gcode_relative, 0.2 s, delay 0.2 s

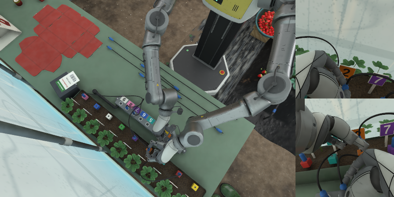R 811 190 882, 15 69 -70, 97 -25 -5, 2, tips 17 36 123, 20 60 124, 7 49 67, -11 47 60. L 906 135 933, 24 -70 -67, -94 -35 3, 1, tips 18 -39 122, 19 -64 124, 7 -49 67, -11 -47 60. Base. Camera 932 191 1817, -23 -23 -95, -63 78 -3

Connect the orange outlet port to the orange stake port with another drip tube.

T1 G91 G1 X-0.8 Y0.2 Z-5.5 A0.0 B0.0 C0.0 S0.0
T1 M100 (thumb) 0.9 2.4 -1.8
T1 M100 (index) 0.4 -2.9 -1.8
T1 M100 (middle) 0.0 0.0 1.1
T2 G91 G1 X0.1 Y-0.3 Z-5.8 A0.0 B0.0 C0.0 S0.0
T2 M100 (thumb) -0.1 -1.7 -0.7
T2 M100 (index) 0.0 1.5 -1.2
